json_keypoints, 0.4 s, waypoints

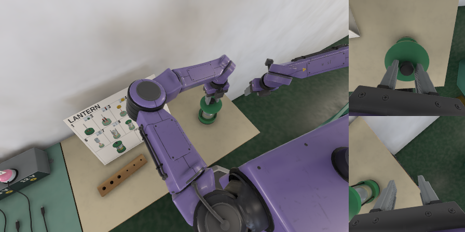R 406 -214 180, 31 -12 -94, -36 -93 0, 49. L 451 -18 171, 0 0 -100, -13 -99 0, 38. Base. Camera 120 299 814, 44 -16 -88, -39 -92 -3
{"right": {"points": [369.3, -199.5, 293.3, 418.8, -181.7, 179.9, 393.4, -246.4, 180.0]}, "left": {"points": [451.1, -17.6, 291.0, 447.3, -46.6, 171.1, 454.7, 11.1, 171.0]}, "base": [0.0, 0.0, 0.000]}

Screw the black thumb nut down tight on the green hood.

{"right": {"points": [369.2, -199.5, 293.2, 418.7, -181.7, 179.9, 393.4, -246.4, 180.0]}, "left": {"points": [451.1, -17.5, 291.2, 474.6, -34.9, 171.2, 427.6, -0.6, 171.1]}}
